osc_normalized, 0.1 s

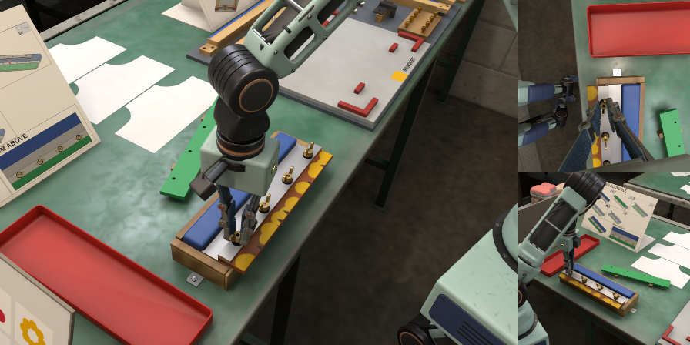R 375 258 917, 0 0 -100, 86 51 0, 14. Base. Camera 12 571 1520, 51 -49 -70, -65 -75 5

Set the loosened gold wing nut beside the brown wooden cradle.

[0.000, 0.000, 0.000, -0.002, 0.001, 0.323, 0.99, 0.000, 0.000, 0.000]
